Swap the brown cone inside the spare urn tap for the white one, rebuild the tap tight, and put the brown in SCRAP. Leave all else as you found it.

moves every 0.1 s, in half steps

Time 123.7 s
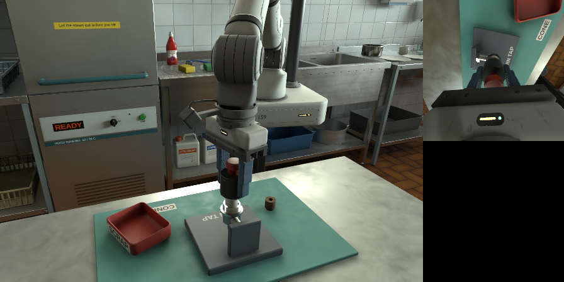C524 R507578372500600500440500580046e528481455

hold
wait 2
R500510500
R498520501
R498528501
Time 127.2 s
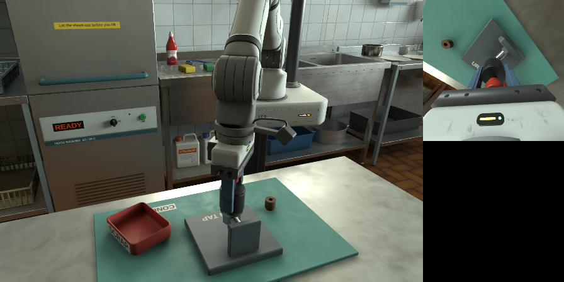C524 R507586372499600499457499410046e527484453

R501500502501612498500
R501500502501610498500
R501500502501610498500
R501500502499604498500
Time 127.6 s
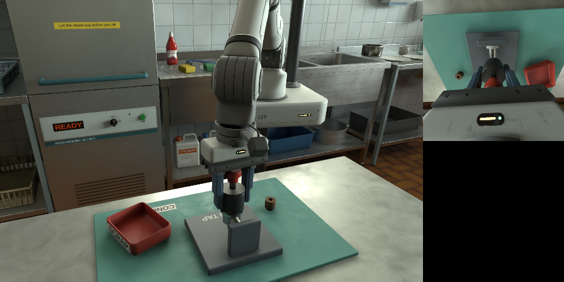C524 R507586372499600500409499459046e527484453

R500500500499568498500
hold
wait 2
R500500500499500498510
R500500500499500498509
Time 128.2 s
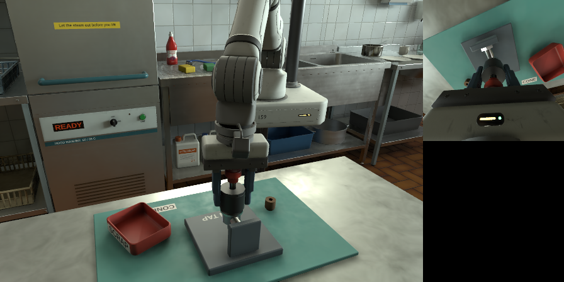C524 R507586372499600500401499488046e527484453

hold
hold
hold
hold
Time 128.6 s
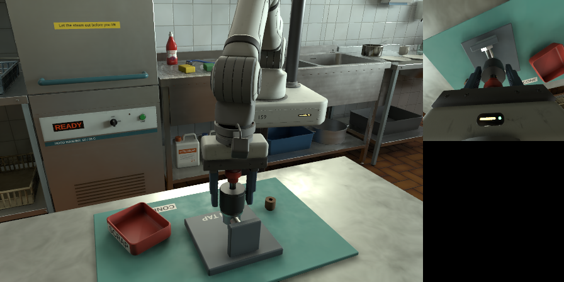C524 R507586372500600500401500488055e527484453

R500498500500476500500
R500498500500434500500
R501498502500402500500
R501500502500390500500
